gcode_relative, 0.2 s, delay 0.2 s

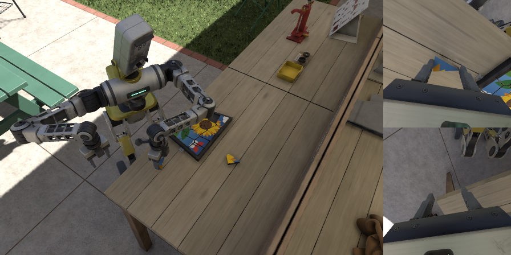R 301 -280 109, 0 0 -100, -27 96 0, 65. L 414 -43 71, 1 -1 -100, -65 76 -1, 62. Base. Camera 1095 -257 1173, -55 31 -78, 49 87 0

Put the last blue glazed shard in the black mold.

T2 G91 G1 X-20.4 Y52.7 Z-0.3 A0.0 B-0.1 C-10.6 S52.5
